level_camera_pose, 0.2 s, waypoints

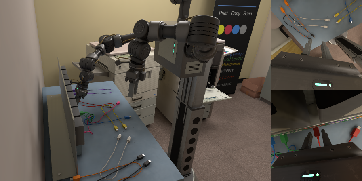R -360 721 1266, -37 92 -15, -37 0 93, 32. L 12 439 902, -8 100 3, 38 0 92, 32. Base. Camera 789, 3 43 90, 100 -6 0
R410680567463592485463500593032 L503610475492600503538500592032 B500500500

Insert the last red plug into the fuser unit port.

R413673571462592487468500595032 L503610476
